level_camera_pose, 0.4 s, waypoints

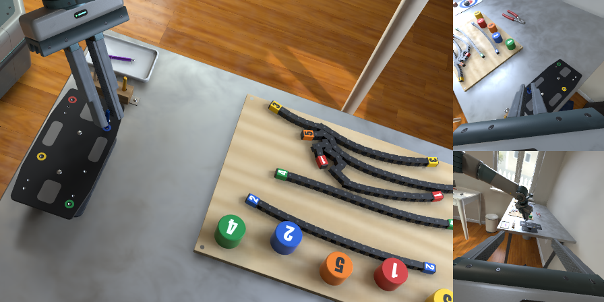R -464 596 703, 87 30 -39, -38 -12 -92, 128. L -25 755 527, 36 82 -44, -78 0 -63, 15. Camera 839, 16 83 53, 98 -19 0
R384649426587530461462488408128 L494689382536582456422500437015

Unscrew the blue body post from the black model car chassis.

R384649426587530460462488408128 L494689382508582443401500486015
